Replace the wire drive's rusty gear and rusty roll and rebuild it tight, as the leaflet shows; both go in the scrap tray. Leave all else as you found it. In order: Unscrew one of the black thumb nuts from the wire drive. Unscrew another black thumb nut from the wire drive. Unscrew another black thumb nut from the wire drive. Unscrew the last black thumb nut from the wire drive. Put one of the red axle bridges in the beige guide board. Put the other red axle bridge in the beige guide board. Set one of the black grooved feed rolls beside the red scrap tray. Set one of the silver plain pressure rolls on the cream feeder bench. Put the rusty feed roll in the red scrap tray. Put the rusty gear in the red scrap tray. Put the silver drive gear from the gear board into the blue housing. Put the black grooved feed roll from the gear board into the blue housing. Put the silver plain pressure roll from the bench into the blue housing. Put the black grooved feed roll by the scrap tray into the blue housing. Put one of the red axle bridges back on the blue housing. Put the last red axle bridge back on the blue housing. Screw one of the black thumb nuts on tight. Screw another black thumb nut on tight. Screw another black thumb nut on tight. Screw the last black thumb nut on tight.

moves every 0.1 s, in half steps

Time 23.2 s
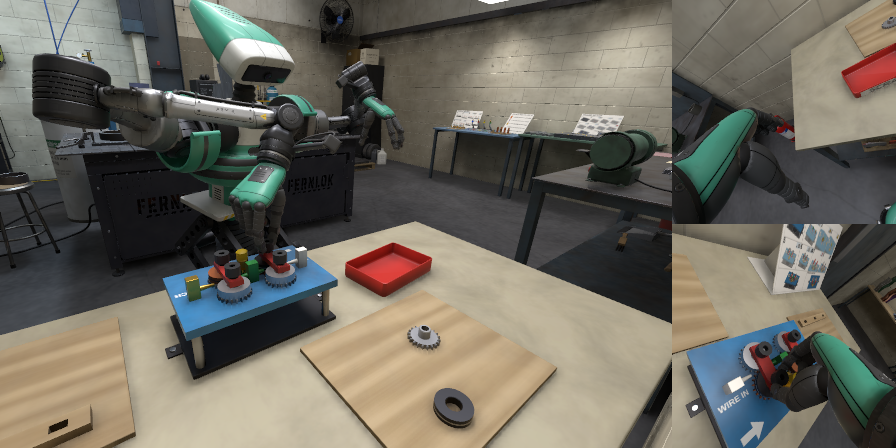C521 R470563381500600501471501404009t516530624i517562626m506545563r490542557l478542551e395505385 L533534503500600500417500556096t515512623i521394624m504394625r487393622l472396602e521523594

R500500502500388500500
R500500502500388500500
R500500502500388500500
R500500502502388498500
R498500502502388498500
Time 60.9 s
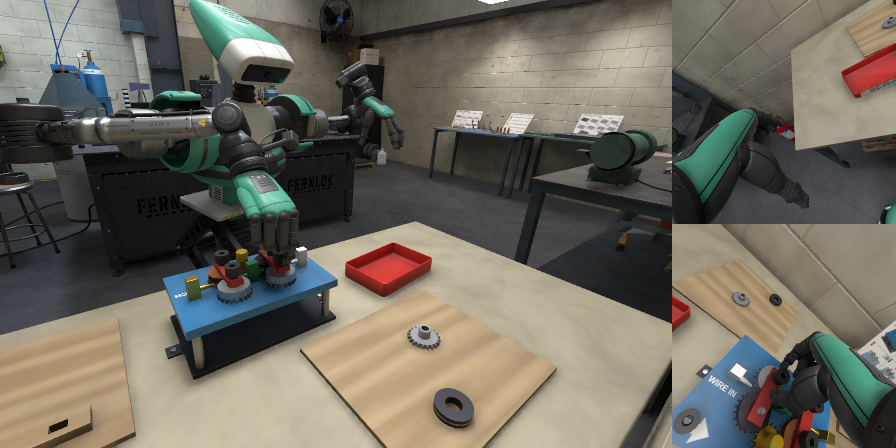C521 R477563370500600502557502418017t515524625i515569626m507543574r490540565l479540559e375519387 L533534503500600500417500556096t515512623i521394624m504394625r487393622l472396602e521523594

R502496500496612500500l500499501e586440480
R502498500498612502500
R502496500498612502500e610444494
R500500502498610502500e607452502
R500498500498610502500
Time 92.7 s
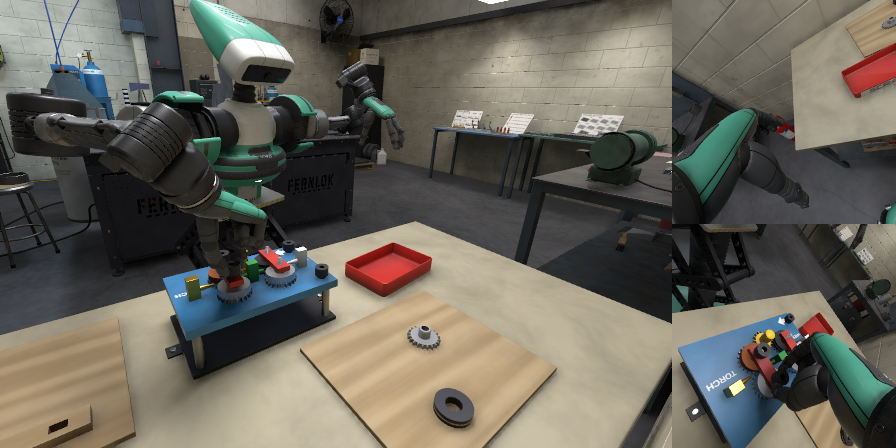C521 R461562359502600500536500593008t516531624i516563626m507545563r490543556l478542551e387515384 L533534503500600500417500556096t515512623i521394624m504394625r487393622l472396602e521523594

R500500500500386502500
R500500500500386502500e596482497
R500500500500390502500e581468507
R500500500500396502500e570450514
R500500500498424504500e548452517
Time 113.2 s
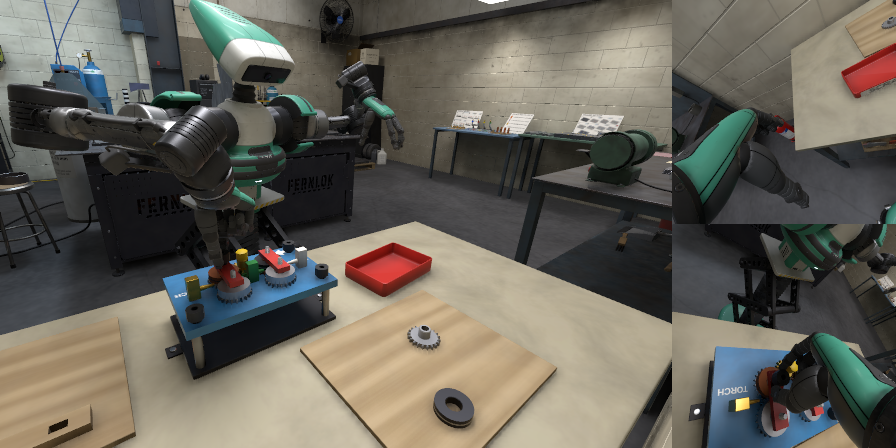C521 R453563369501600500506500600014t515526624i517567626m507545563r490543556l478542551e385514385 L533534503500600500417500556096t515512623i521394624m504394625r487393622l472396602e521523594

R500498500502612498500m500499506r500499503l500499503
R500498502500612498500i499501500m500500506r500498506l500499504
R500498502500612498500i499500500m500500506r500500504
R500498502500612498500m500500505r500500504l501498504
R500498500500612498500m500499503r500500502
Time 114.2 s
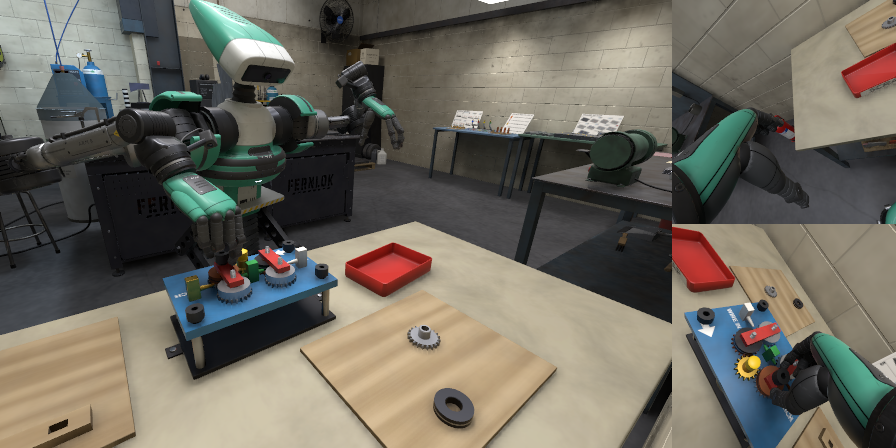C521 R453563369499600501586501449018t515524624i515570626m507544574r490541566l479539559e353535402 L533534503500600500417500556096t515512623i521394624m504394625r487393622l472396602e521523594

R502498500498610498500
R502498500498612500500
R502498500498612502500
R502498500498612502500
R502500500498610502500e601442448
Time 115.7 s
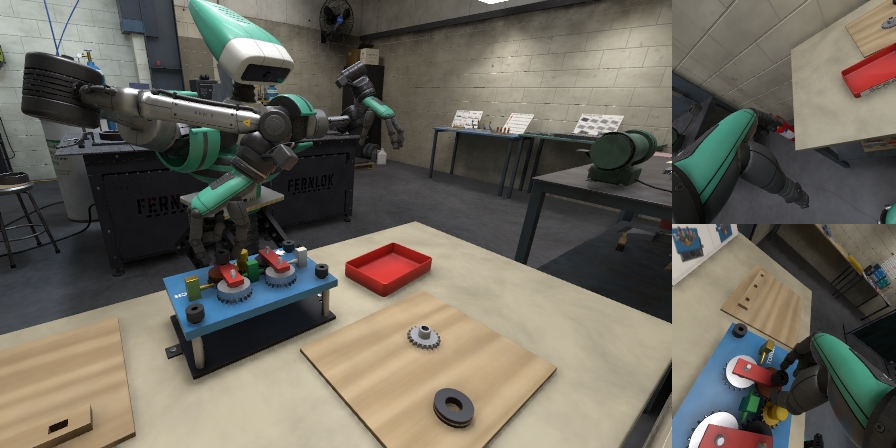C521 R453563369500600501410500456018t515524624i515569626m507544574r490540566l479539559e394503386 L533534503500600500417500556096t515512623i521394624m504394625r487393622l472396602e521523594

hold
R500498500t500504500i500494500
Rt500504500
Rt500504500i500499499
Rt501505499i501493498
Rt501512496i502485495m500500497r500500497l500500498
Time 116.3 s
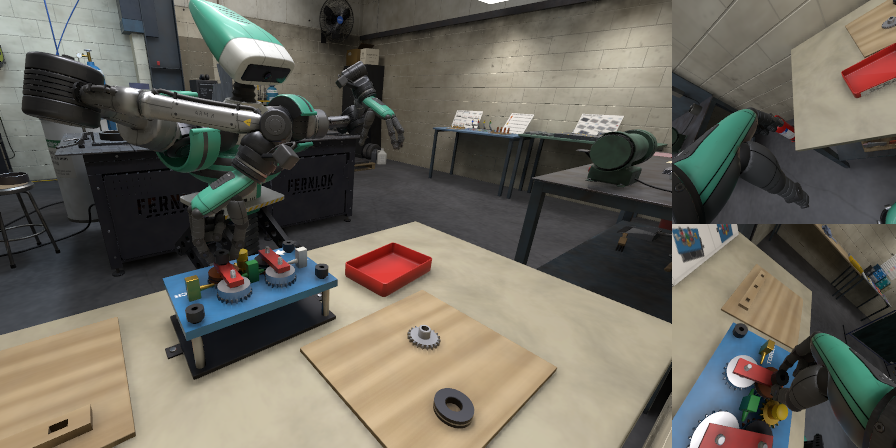C521 R454563369500600501410500456010t515529624i515564625m507544574r490540566l479539559e394503386 L533534503500600500417500556096t515512623i521394624m504394625r487393622l472396602e521523594

Rt502519494i504478493l501500497
Rm500500497r500500497
Rt502519494m500500497r500500497l501501497
Rm500500497r500500497
Rm500500497r500500497l500500498
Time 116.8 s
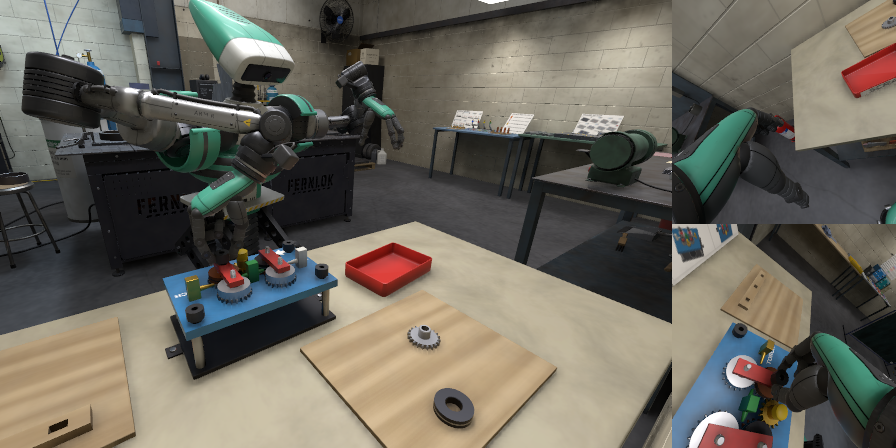C521 R453563369499600501410500456009t515530624i517562626m507544569r490540561l479540555e394503386 L533534503500600500417500556096t515512623i521394624m504394625r487393622l472396602e521523594

Rt503519494m500500497r500500497l500500498
R500500500500468500500
R500500498502422500500m500500497r500501497l500501498
R500500500502394498500
R500500500500388498500m500500497e406580509
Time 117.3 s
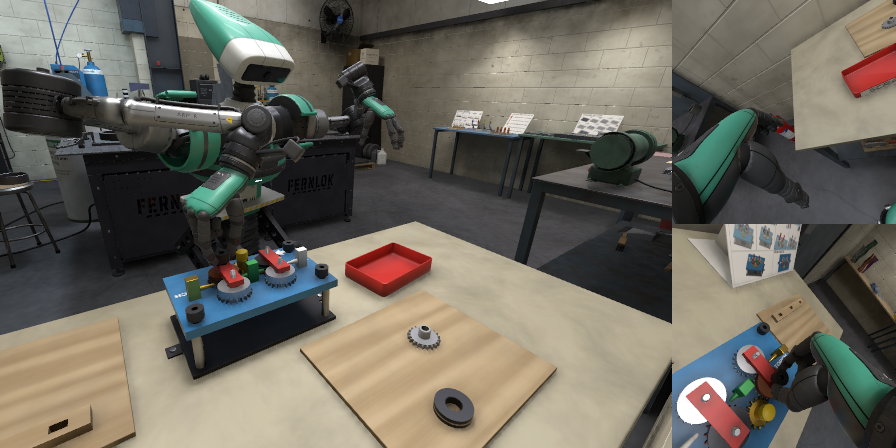C521 R453563369500600502449501414008t515530624i517563626m507544565r490541557l479540552e385508386 L533534503500600500417500556096t515512623i521394624m504394625r487393622l472396602e521523594

R500500502500388498500m500501498r499501499l500501499
R500500502500388500500
R500500502500388500500
R500500502500388498500r500502499
R500500502500388498500
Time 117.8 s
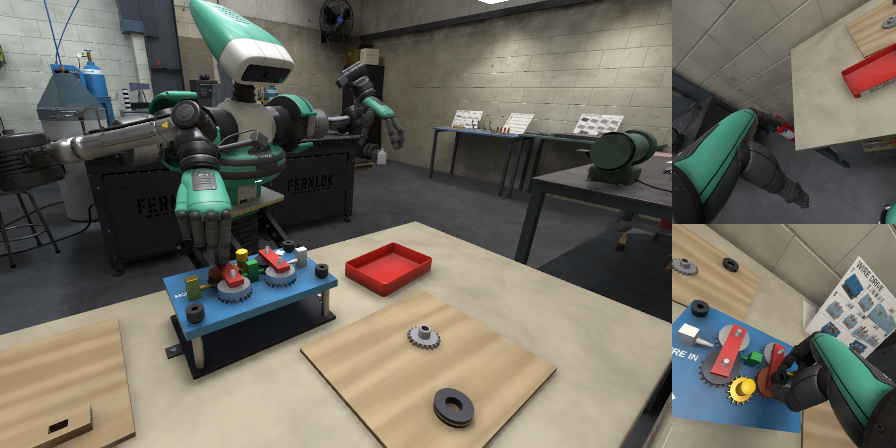C521 R453563369499600501547501412009t516530624i517563626m507545563r490542556l478541551e361532395 L533534503500600500417500556096t515512623i521394624m504394625r487393622l472396602e521523594

R500500502500388498500
R498500502500388500500e477538529
R498500502502388500500
R498500502504386498500e511498491
R498500502504386498500
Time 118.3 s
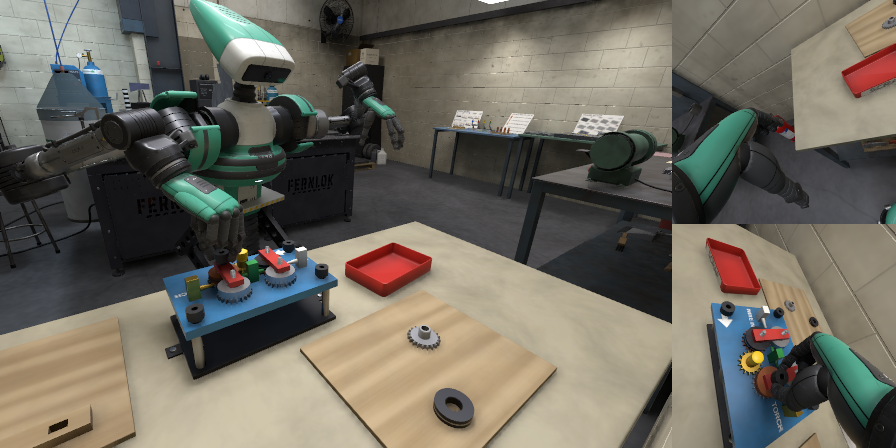C521 R454563369500600499600500495009t516530624i517563626m507545563r490543556l478541551e356539401 L534534503500600500417500555096t515512623i521394624m504394625r487393622l472396602e521523594

R498498502502388500500
R498500502502388502500
R498500502502388502500
R498498502502386502500
R498498502502386502500
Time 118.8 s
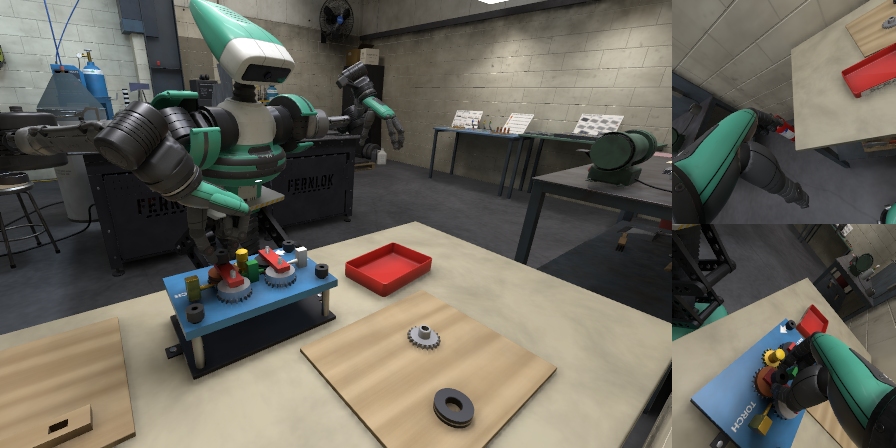C521 R454563369502600499555500583009t516530624i517563626m507545563r490543556l478541551e370522390 L534534503500600500417500555096t515512623i521394624m504394625r487393622l472396602e521523594

R498498500502388502500t503517494i502479492
R498498500502388502500
R498498500502388502500
R498500500500388502500
R498498500498390502500e564466499
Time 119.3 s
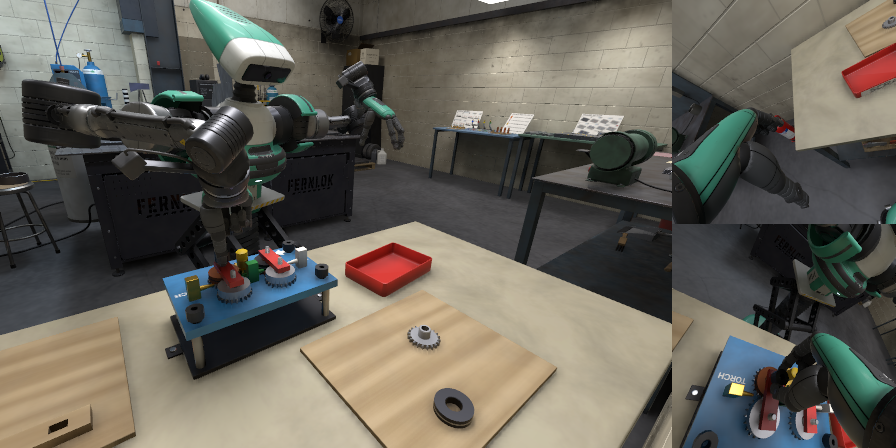C521 R454563369502600501466500594009t517530624i516563626m507545563r490543556l478541551e393511384 L534534503500600500417500555096t515512623i521394624m504394625r487393622l472396602e521523594

R496498498500420502500
R498498498500464502500e520484502
hold
hold
R498500498500510498500t501517495i502482493
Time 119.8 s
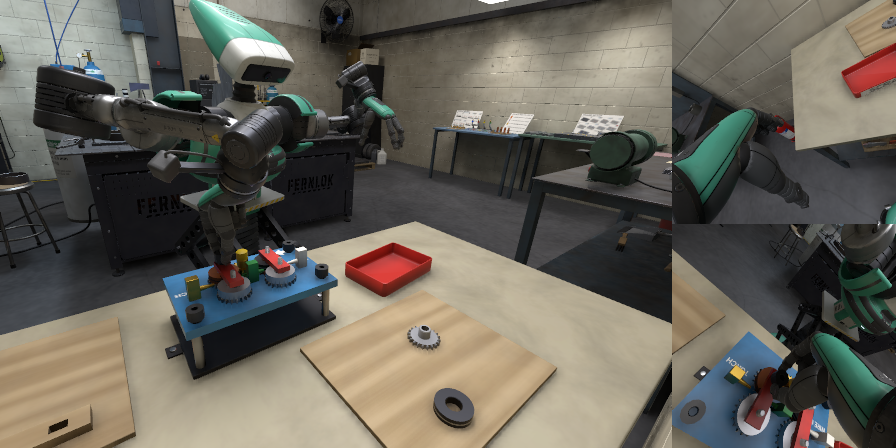C521 R454563369501600502435499576009t517530624i516562626m507545563r490543556l478541551e398507384 L533534503500600500417500556096t515512623i521394624m504394625r487393622l472396602e521523594

R498498498500522500500t501508498i501492497
R498498498498556500500t501500500i501500500e476506501
R498500498498592498500t501499500i500501500
R498500500500610498500t501498500i500501500
R500498500502614498500t501498500i500501500e416550507
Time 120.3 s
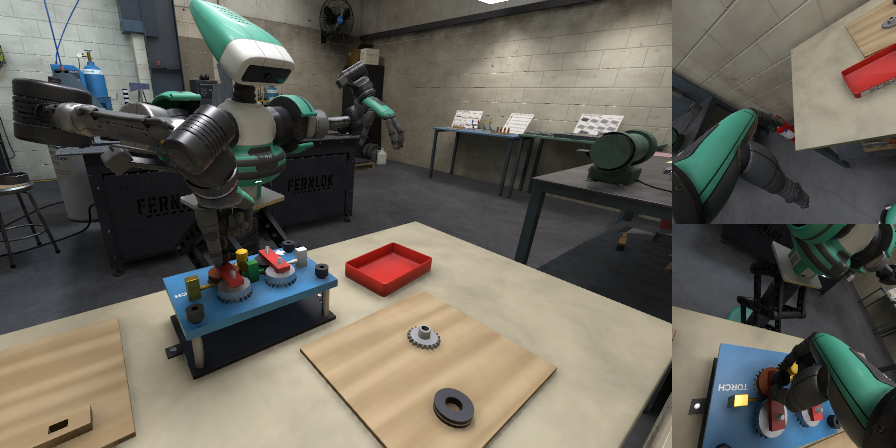C521 R453563369501600500497500600012t516528624i516565626m507545563r490543556l478541551e389511385 L533534503500600500417500556096t515512623i521394624m504394625r487393622l472396602e521523593

R500498500502614498500t500496500i500503500
R500498500500614498500i500506500m500499505r500498504l500500503
R502498502502614498500t499498500i499505499m500498507l500499503
R500498502502614498500t499499500i499502499m500498508r500498507l501498506
R500498502502614498500i499499500m499500506r500500504
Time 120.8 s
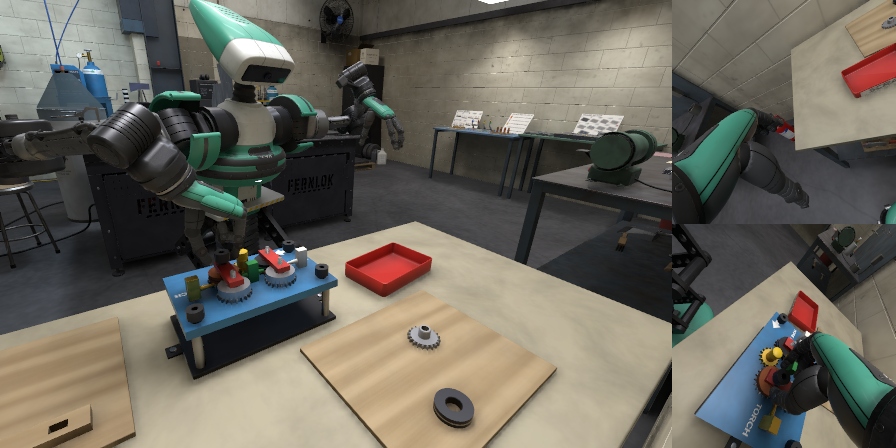C521 R453563369499600500584501555017t516524624i515571625m507543571r490541562l479540556e366526392 L533534503500600500417500556096t515512623i521394624m504394625r487393622l472396602e521523594

R500496502500614496500m499501504r500500504l500500503e435562550
R500498500500614496500m500500502l500500502
R502496502500612496500t499500500m500500502r500500502
R502498502500612498500
R502498502500612498500r500499501l500500501e495500507
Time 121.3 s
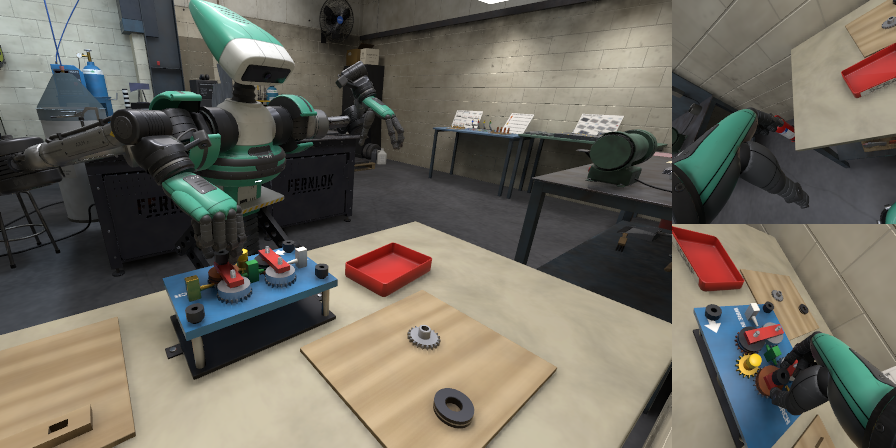C521 R453563369499600500594501466017t515524624i515570626m506543574r490541565l479539559e354535402 L533534503500600500417500556096t515512623i521394624m504394625r487393622l472396602e521523594

R500498500500612498500r500499501
R502496500500612498500
R502498500500612500500
R502498502500612500500
R502500502498612500500
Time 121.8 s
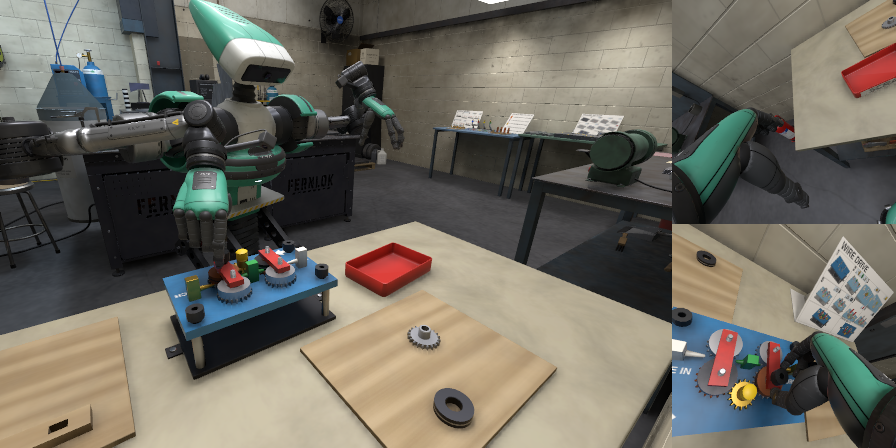C521 R453563369500600501511501401017t515524624i515570626m506543574r490540566l478539559e363527393 L533534503500600500417500556096t515512623i521394624m504394625r487393622l472396602e521523594

R502500500498612500500e601440450
R502500500500608502500e600440461 Le498494504
R502500502502604502500e596430477
R500500500500606502500e585418490
R500494500500608502500e577418501
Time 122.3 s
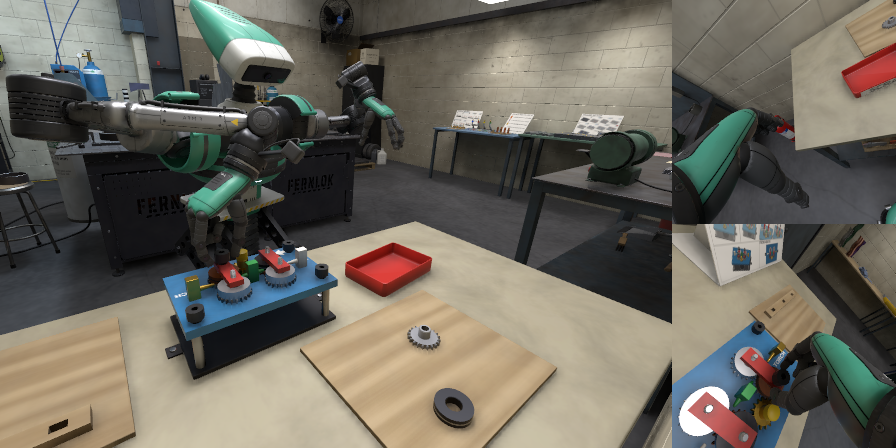C521 R454563369500600501424501435017t515524624i515570626m506543574r490540566l478539559e387510385 L533534503500600500417500555096t515512623i521394624m504394625r487393622l472396602e521523594

R498494500500576502500e551448504
R498498500500534502500
R498500500
hold
Ri500497500
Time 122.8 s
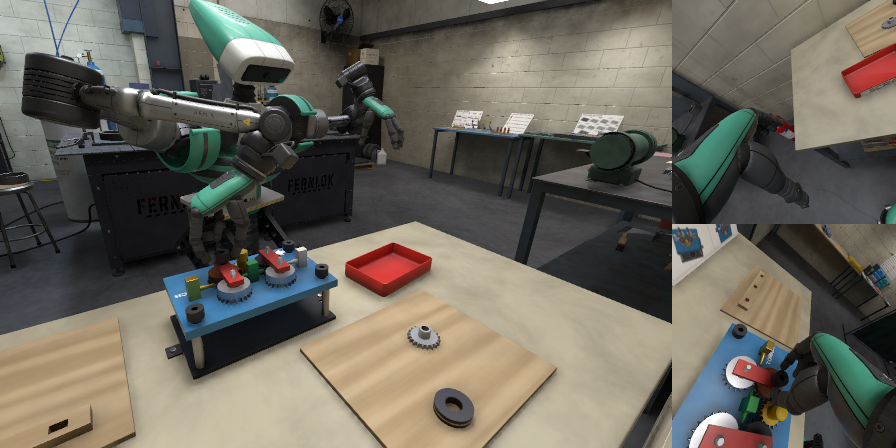C521 R453563369499600501410500456017t515524624i515570626m506543574r490540566l478539559e394503386 L533534503500600500417500556096t515512623i521394624m504394625r487393622l472396602e521523594

Rt500504501i500494500
Ri500494500
Rt500505500i500494500
Rt500506500i501493500
Rt500504499i500496499
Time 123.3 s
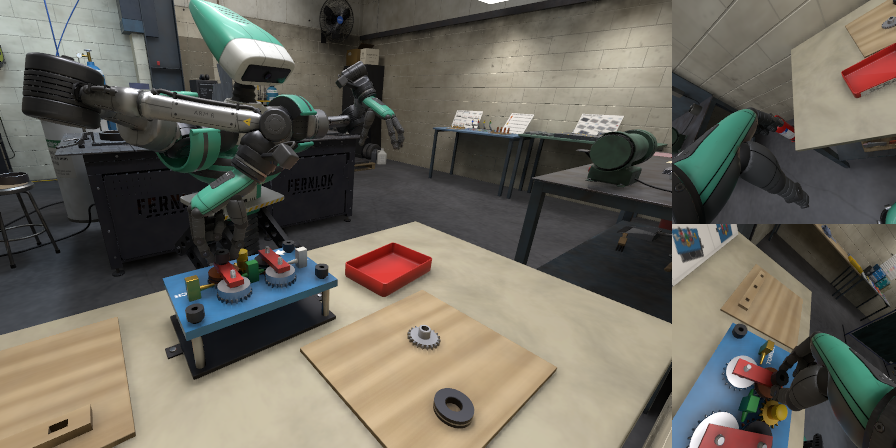C521 R453563369499600501410500456010t515528625i515564627m506543574r490540566l478539559e394503386 L533534503500600500417500556096t515512623i521394624m504394625r487393622l472396602e521523594

Rt501511497i502489496m500500498r500500498l501500499
Rt502518494i503482493m500500497r500500497l501500497
Rt502521493i504479492m500500497
Rt502521493m500500497r500500497l501500497
Rm500500497r500500497
Rm500500497l500500498
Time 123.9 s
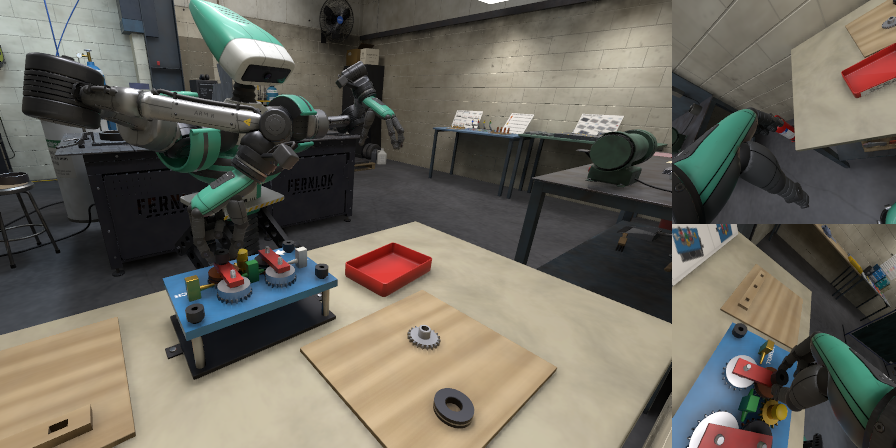C521 R453563369499600501410500456008t515530624i517563626m506543570r490540562l479540556e394503386 L533534503500600500417500556096t515512623i521394624m504394625r487393622l472396602e521523594

Rm500500497r500500497l500500498
R500498500500496498500
R500500500500462498500t503520493m500500497r500501497l500501498
R500500500502420500500
R500500500502394500500t504520493m500500497l500501498
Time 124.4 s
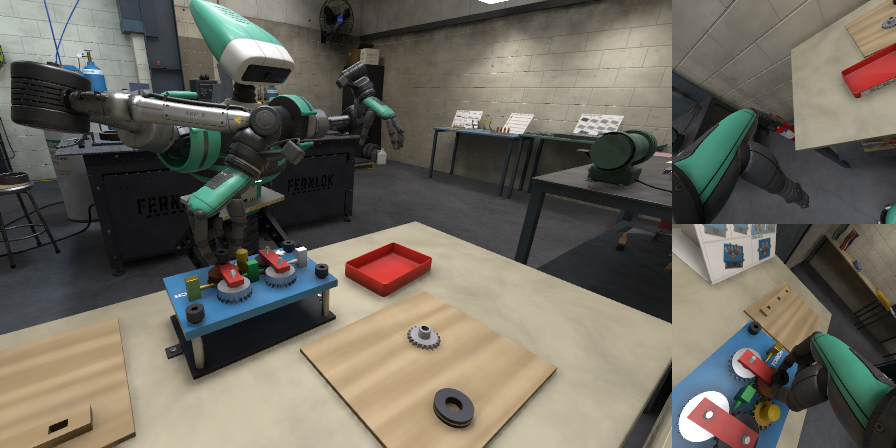C521 R453563369500600502426501432008t515530624i517563626m506543566r490540558l479540553e389506386 L533534503500600500417500556096t515512623i521394624m504394625r487393622l472396602e521523594

R500500500500388498500e409576510
R500500502500388498500m500501498r499501499l500501499
R500500500500388500500
R502498502498388500500
R500498502500388498500t501519494m500501499r500502499
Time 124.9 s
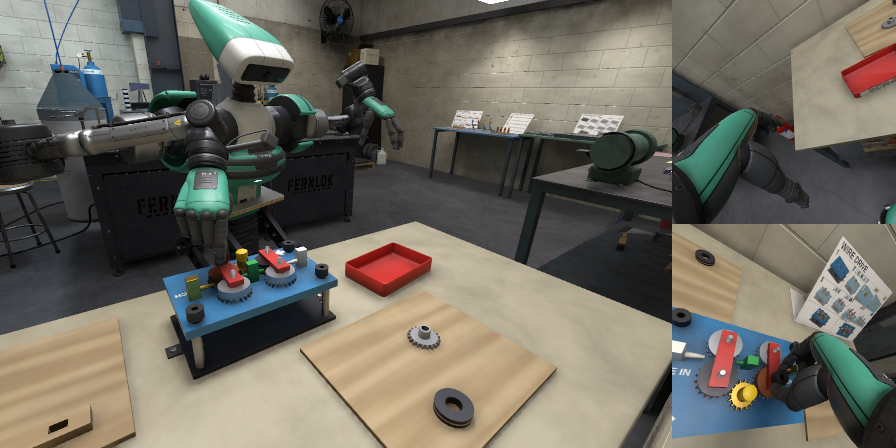C521 R453563369499600501530501405008t516530624i516563626m506544563r490541557l478542551e364528393 L533534503500600500417500556096t515512623i521394624m504394625r487393622l472396602e520522594

R500500502500388498500
R500500502500388500500e457558543
R500498502500388500500
R500500502502388500500
R498500502502386500500e511494489
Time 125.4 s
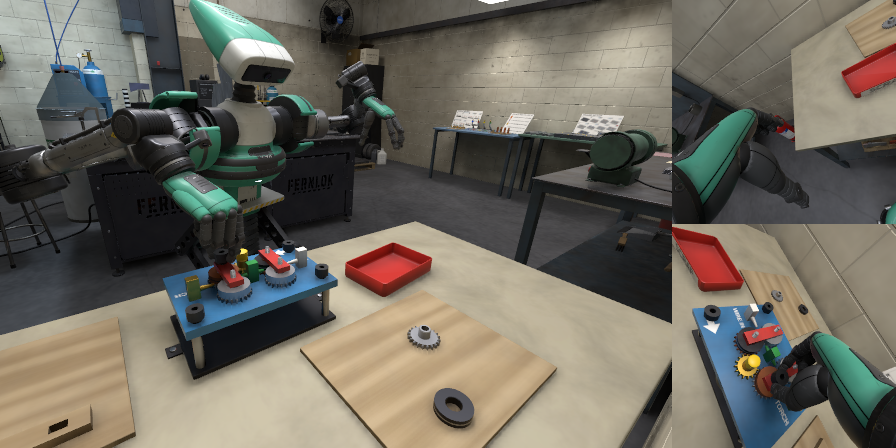C521 R453563369499600500597501476009t516530624i516563626m506545562r490543556l478542551e355539401 L533534503500600500417500555096t515512623i521394624m504394625r487393622l472396602e521523594

R498498502502386498500
R498498502502386500500
R498498502502388500500
R498498502502388500500
R498498502500386502500
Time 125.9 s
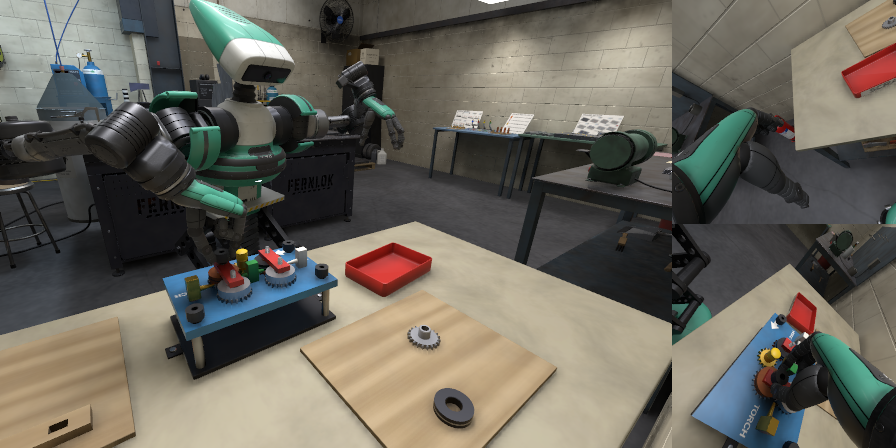C521 R454563369502600500570499571009t516530624i516563626m506545562r490543556l478542551e366526392 L534534503500600500417500555096t515512623i521394624m504394625r487393622l472396602e521523594

R498498502500386502500
R498498502500388502500
R498498500500388502500
R498498500500388500500t502516495i502481493
R498498500500388500500
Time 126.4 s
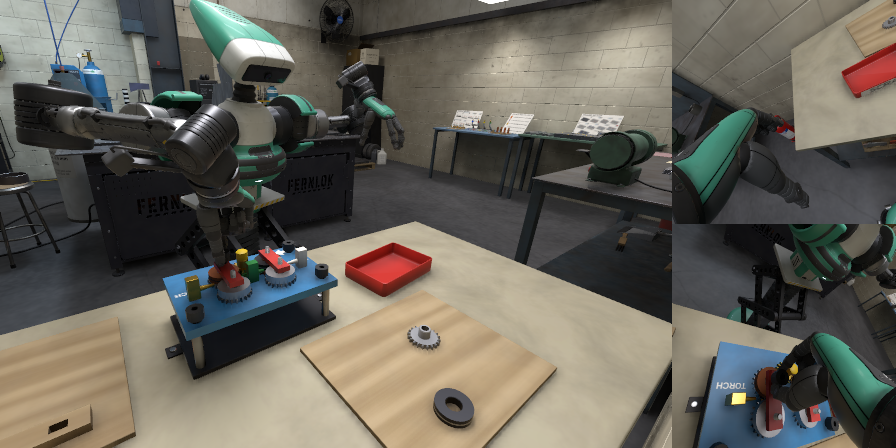C521 R454562369502600501474499597009t516530624i516563626m506545562r490543556l478542551e389512384 L534534503500600500417500556096t515512623i521394624m504394625r487393622l472396602e521523594

R498498500498390500500e562464499
R498498500498424502500i503482494
hold
Rt500519494i503480493
R498498498500500500500i504479492
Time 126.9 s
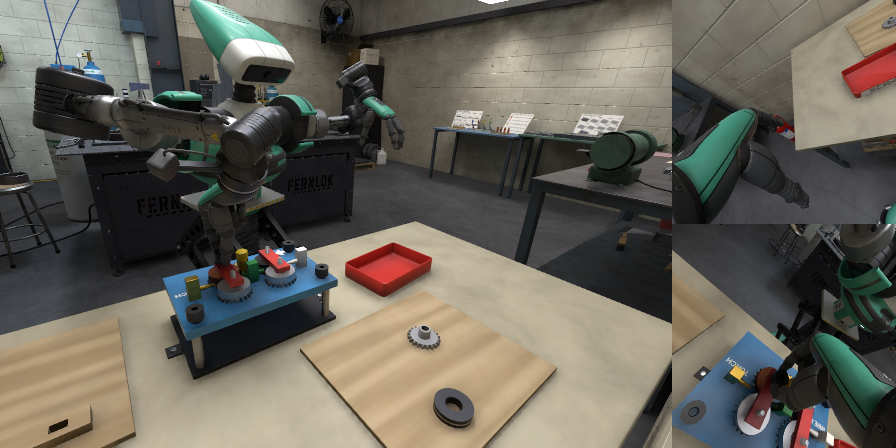C521 R454562369501600501435500576009t517530624i515563625m506545562r490543556l478542551e398507384 L534534503500600500417500556096t515512623i521394624m504394625r487393622l472396602e521523594

hold
Rt501517495i503482494
R498498500500506500500t501507498i501492498
R498498498500516500500t501500500i499500500
R498500498500548498500t501499500i500501500e480504500
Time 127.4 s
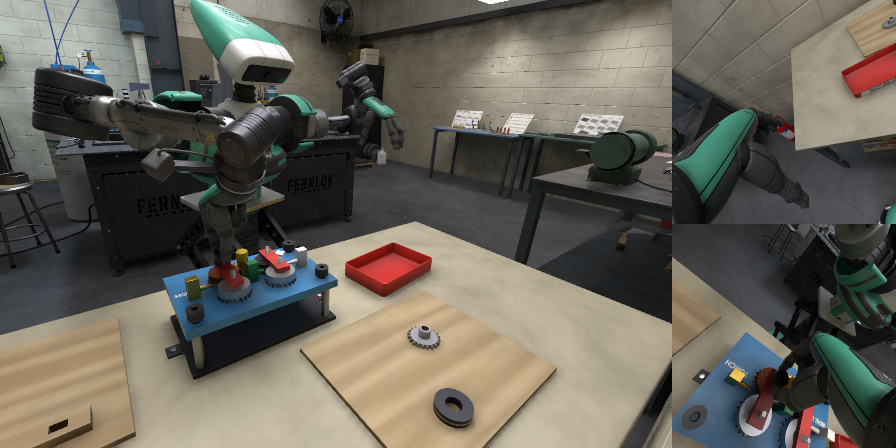C521 R454562369501600501442499582011t516528625i515564626m506545562r490543556l478542551e398508384 L534534503500600500417500556096t515512623i521394624m504394625r487393622l472396602e521523594

R500500500498584498500t501499500i499502500
R500500500500606500500t501498500
R500498500502612500500t500496500i500504500m500500501
R498498500500612498500t499496500i500504500m500500502r500499502l500498504
R498498502500612498500t499498500m500499507r500498506l500499503
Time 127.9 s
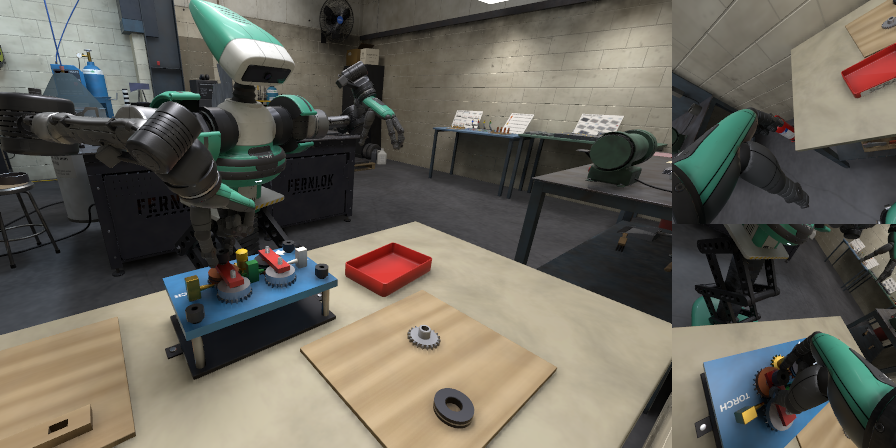C521 R453562369500600500534500594018t516524625i515569626m506545564r490542557l478540553e381515386 L533534503500600500417500556096t515512623i521394624m504394625r487393622l472396602e521523594

R498500502500612498500r500499504l501497504
R500498500500612498500m500497506r500497504l501499504
R500498500500612498500m500499504r500498504l501499504
R500498502500612498500m500499503
R500500502500610498500m500500502l500500502
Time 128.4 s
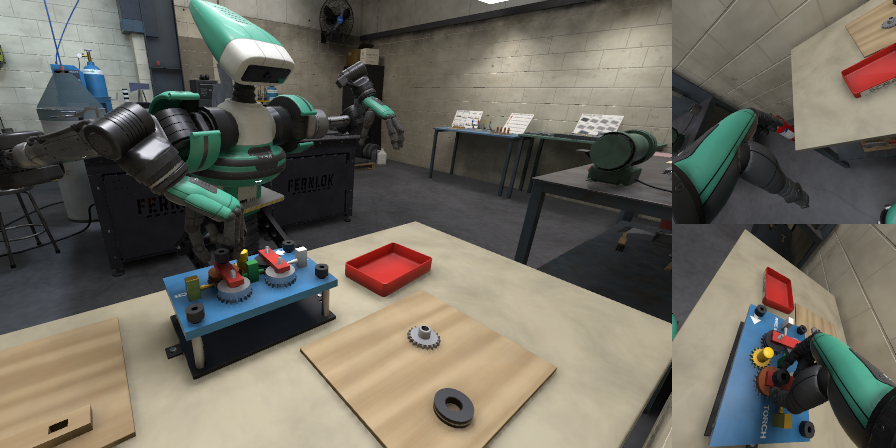C521 R453563369499600500598501520017t516524625i515570626m507542572r490539564l479539559e360532396 L533534503500600500417500556096t515512623i521394624m504394625r487393622l472396602e521523594

R500498502500610498500m500501502r500501501
R502498500498612498500r500501501e473518527
R502498500498612500500r500501501
R500498502498610500500m500501501
R500500502498610500500r500500501
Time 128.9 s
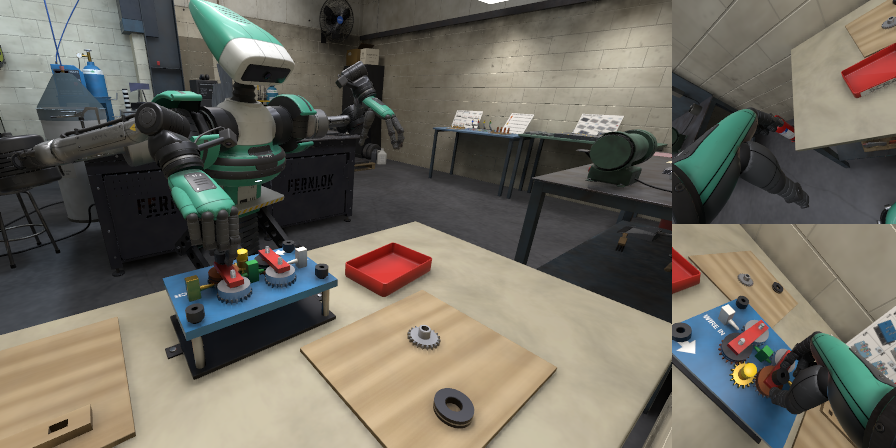C521 R453563369499600501568501427018t516524625i515570626m507544574r490540565l478539559e354534401 L533534503500600500417500556096t515512623i521394624m504394625r487393622l472396602e521522594

R502500500498612500500
R502500500498612500500
R502498500500610502500
R502498500500610502500
R502500500500608504500e600440459 Le502500500
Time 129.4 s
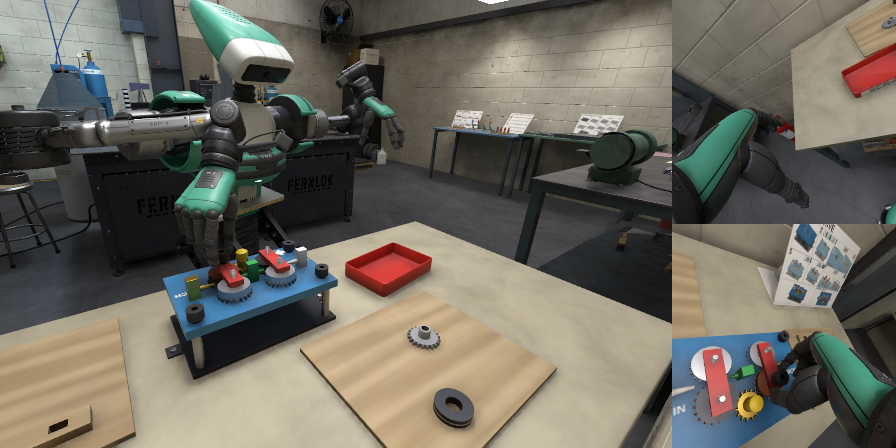C521 R453563369501600502474502403018t516524625i515570626m507544574r490540566l478539559e372522389 L533534503500600500417500555096t515512623i521394624m504394625r487393622l472396602e521523594

R502500502500604504500e596432473
R500496500500604504500e587416488
R498498500500606504500e583412501
R496496498498582504500
R498496500500540502500e527476503
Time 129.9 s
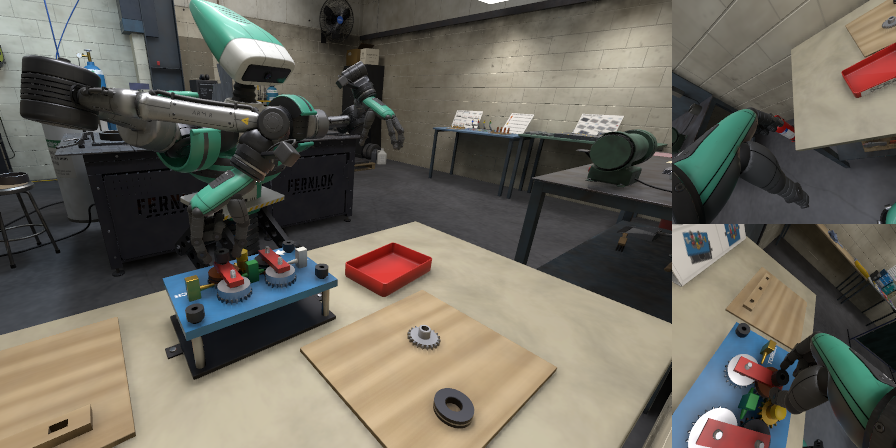C521 R454563369500600501412501452018t516524625i515570626m507544574r490540566l478539559e393504386 L534534503500600500417500555096t515512623i521394624m504394625r487393622l472396602e521523594

hold
hold
Rt499501500i500497500
Rt499505500i500492500
hold
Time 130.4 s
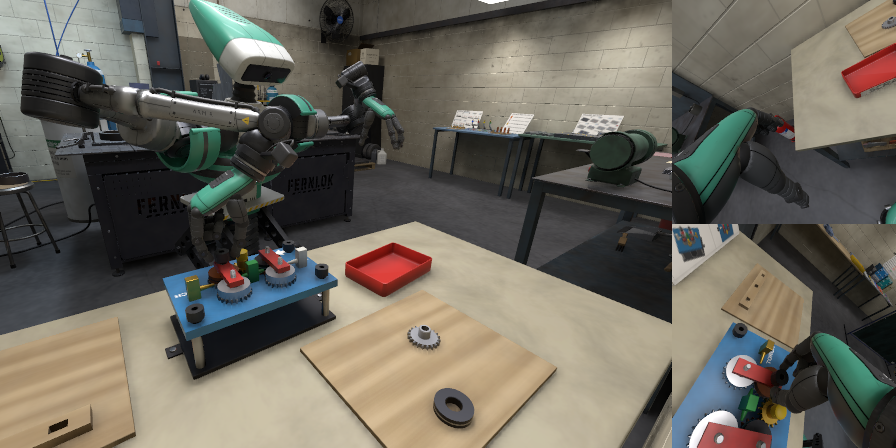C521 R453562370500600502410501456013t515527625i515565626m507544574r490540566l478539559e394503386 L533534503500600500417500556096t515512623i521394624m504394625r487393622l472396602e521523594

Rt500505500i501492499
Rt500505500i500497499
Rt501505499i502491498
Rt501513496i502484495m500500497r500500497l501501498
Rt502520493i504477492
Rm500500497r500500497l501500497
Rt502520493i504477491m500500497r500500497l500500498
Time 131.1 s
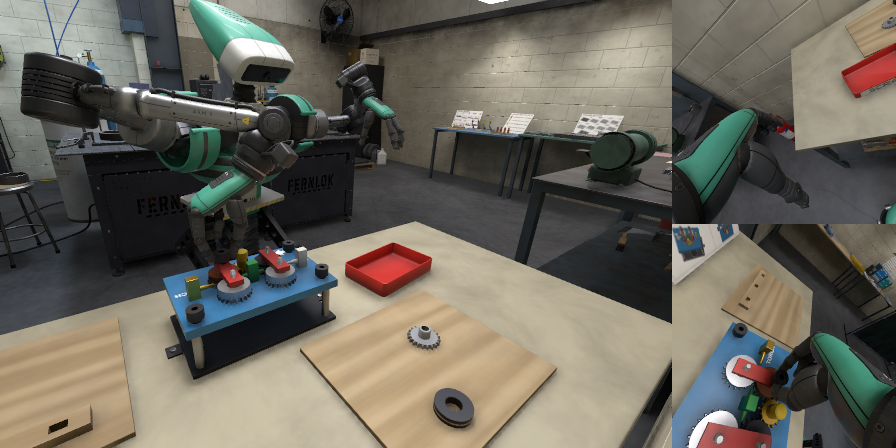C521 R453563370500600502410501456009t515530624i516562626m507544571r490540563l479540557e394503386 L533534503500600500417500556096t515512623i521394624m504394625r487393622l472396602e521523594

Rm500500497r500500497l500500498
Ri504478492m500500497r500500497l500500498
hold
Rm500500497r500501497l501501498
R500498498500472500500
